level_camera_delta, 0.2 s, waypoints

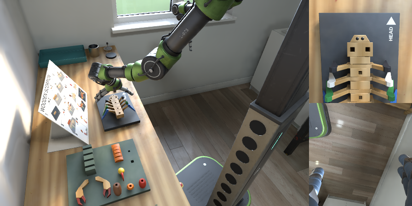R 218 644 1358, 0 100 0, -63 0 77, 126, tips 0 -75 146, 12 74 147, -12 74 147. L -205 769 918, -8 97 24, 96 1 28, 126, tips 0 100 129, 12 -101 130, -12 -99 131. Base. Camera 851, 2 66 75, 100 -3 0

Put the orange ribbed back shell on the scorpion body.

R500500500500500500500 L500499500t500502498i500499499m500497498
